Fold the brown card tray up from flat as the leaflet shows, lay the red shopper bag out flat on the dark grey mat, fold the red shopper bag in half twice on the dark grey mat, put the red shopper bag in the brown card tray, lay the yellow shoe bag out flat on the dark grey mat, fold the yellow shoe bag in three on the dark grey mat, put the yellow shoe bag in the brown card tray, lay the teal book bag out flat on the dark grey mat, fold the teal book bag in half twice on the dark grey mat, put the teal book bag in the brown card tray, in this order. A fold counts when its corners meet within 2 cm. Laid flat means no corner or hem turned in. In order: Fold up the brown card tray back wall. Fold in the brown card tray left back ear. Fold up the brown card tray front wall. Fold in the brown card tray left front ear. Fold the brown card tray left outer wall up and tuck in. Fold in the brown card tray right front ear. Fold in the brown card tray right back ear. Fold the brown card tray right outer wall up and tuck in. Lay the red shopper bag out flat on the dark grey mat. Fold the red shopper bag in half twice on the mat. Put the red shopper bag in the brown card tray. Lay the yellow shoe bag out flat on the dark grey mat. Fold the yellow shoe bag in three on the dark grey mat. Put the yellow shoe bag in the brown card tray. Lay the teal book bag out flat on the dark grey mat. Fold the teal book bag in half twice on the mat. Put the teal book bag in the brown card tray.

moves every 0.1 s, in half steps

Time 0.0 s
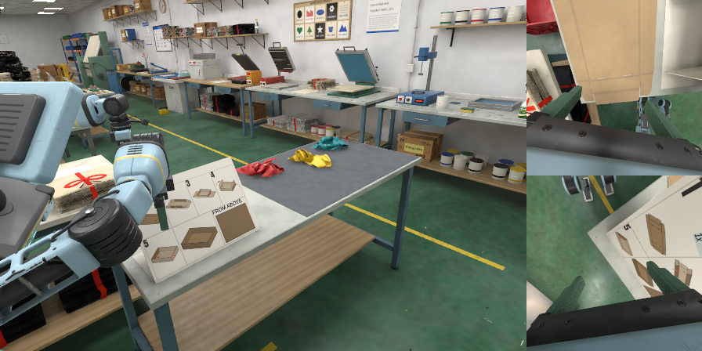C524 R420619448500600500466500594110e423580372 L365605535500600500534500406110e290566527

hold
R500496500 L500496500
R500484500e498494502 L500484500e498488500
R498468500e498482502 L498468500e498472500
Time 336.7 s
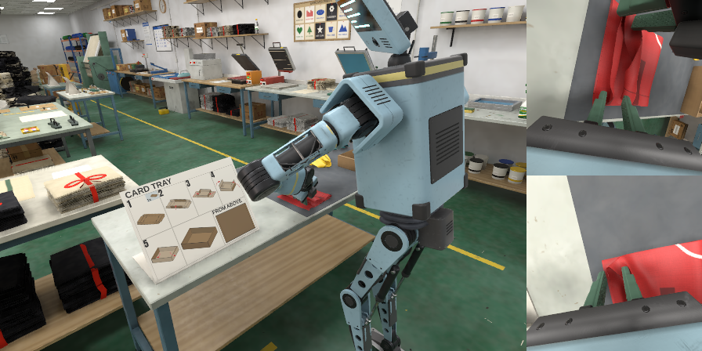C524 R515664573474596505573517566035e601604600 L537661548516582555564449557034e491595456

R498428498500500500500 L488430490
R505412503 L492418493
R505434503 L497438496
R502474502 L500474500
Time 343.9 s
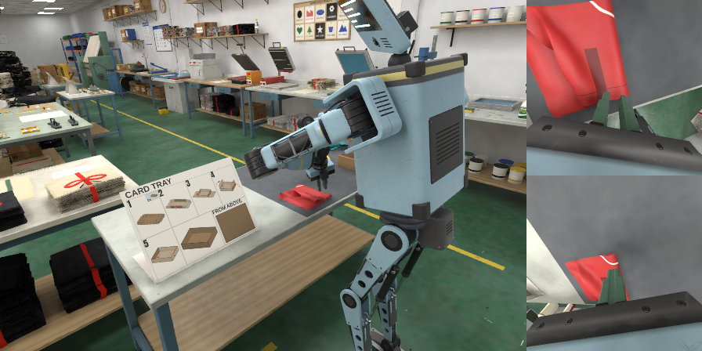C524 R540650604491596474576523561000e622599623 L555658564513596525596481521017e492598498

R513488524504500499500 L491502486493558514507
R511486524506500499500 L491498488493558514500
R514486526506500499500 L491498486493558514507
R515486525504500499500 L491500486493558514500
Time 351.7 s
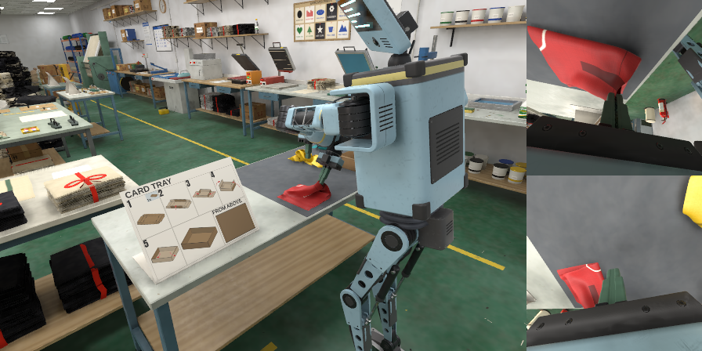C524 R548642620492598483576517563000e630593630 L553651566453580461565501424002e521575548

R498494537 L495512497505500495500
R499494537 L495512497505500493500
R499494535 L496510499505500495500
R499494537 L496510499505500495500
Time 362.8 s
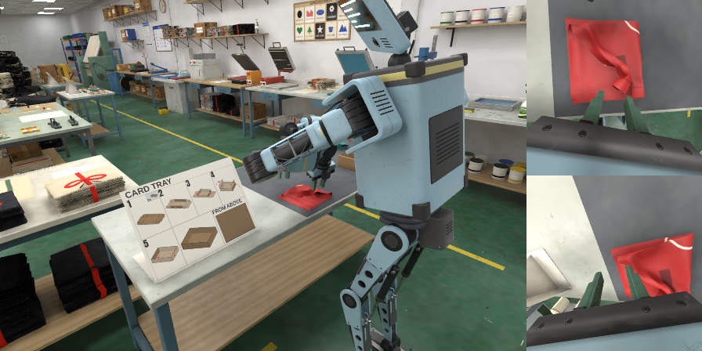C524 R514649576485594470575530558040e599597604 L549653558494594535588489546036e491600493

hold
L504504499510488508500
L510510500519474514500
L514512499524468516500
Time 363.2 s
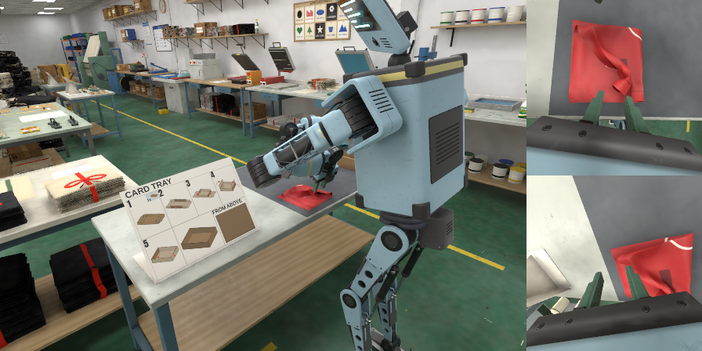C524 R514649576485594470575530558040e599597604 L551654558483589542582490556036e494604493

L512510500526468515496
R500500500 L509514502527470513500e537544509
L505518505526470509495
L502520510528470506500
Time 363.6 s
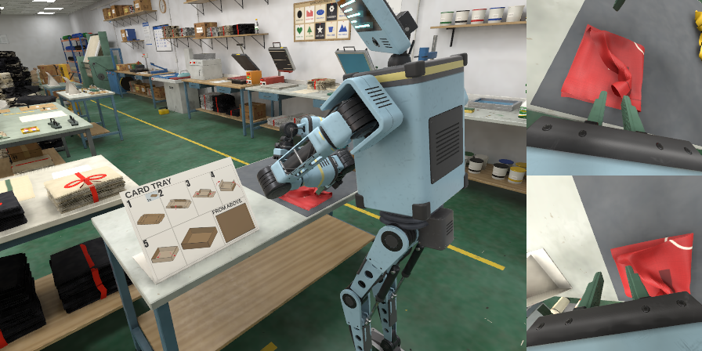C524 R514649576485594470575530558040e599597604 L552657559464577553568483571027e502615495

L500522512529470504494
L500522512529470502500
L500522510527472503500e534530497
L499512506519482502500e521516502
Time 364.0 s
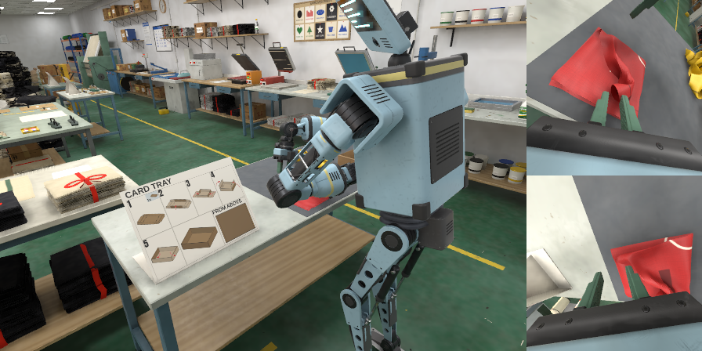C524 R514649576485594470575530558040e599597604 L552662561451564559553468579021e511623493

L498504502
hold
hold
hold
hold
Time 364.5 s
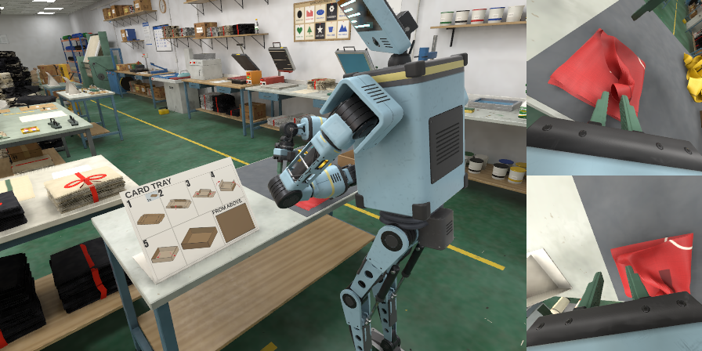C524 R514649576485594470575530558040e599597604 L552662562450564559552467579021e511623494

L500500500500500498497
L498502500506492491500
L498506500513482483500
L496508499516478480500
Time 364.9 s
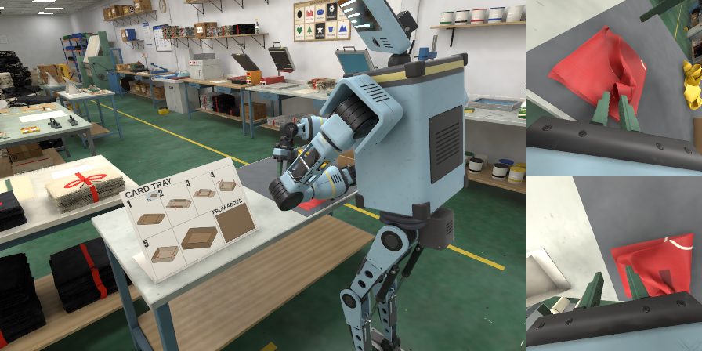C524 R514649576485594470575530558040e599597604 L552663562451564559542458581018e512624491

L496508499516478480496
L496508501517478482500e507508484
L498508500515480483500
L498504500510488488500
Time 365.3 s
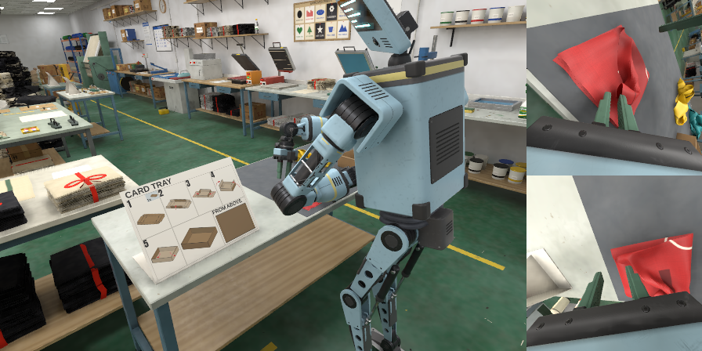C524 R514649576485594470575530558040e599597604 L551665562451564559523444580014e514626487

hold
hold
hold
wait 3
L503498495494510509500
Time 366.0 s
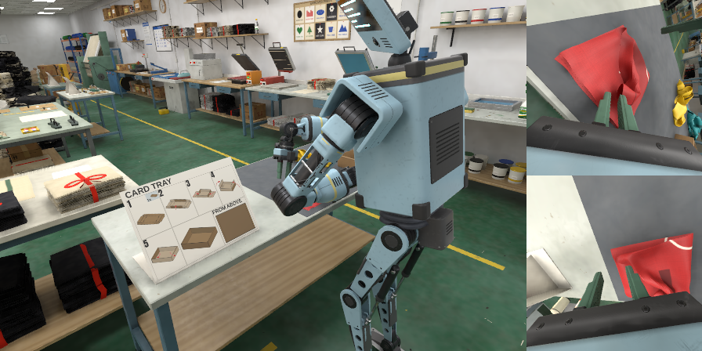C524 R514649576485594470575530558040e599597604 L551665561451564559522444580014e514626486

L506494491486520519500
L506494489482524522500
L506498489482524522504e488488519
L502502491482522520500
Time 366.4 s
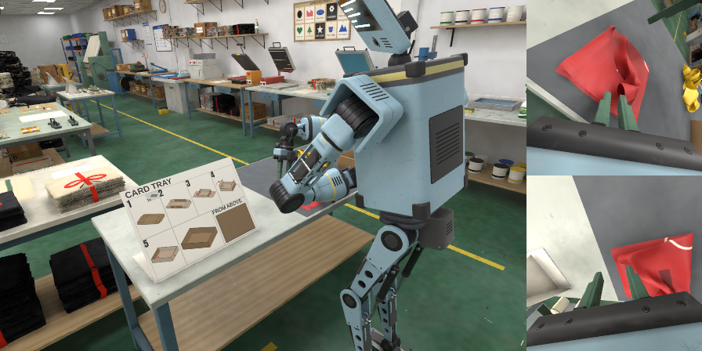C524 R514649576485594470575530558040e599597604 L552664559450564559543459580017e512625489

L499502494482522520503
L497504495484522520500
L497506495484522520504
L497508495482522520500
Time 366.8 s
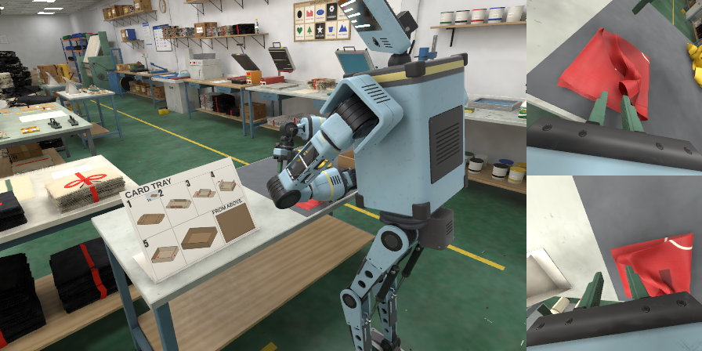C524 R514649576485594470575530558040e599597604 L552665558451564559559474577024e510622492

L497506496484520520500e490488520
L498504498490512512500
hold
hold
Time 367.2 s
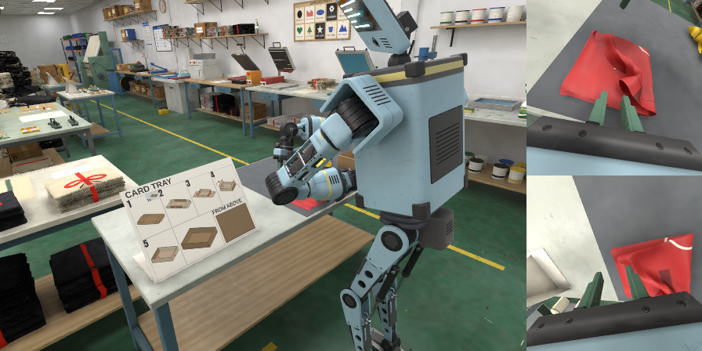C524 R514649576485594470575530558040e599597604 L551666558450564559570489571024e509621495

L500500500500500500500
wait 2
L497500505
L491498508
L488498511
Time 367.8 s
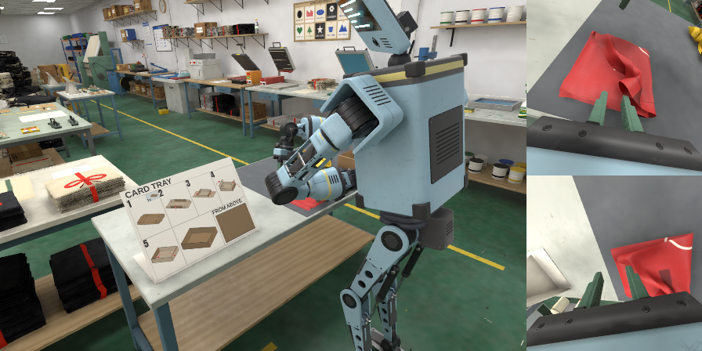C524 R514649576485594470575530558040e599597604 L551666558450564559570489571024e508620495

L488500511
L490500510
L492496510
L493494508
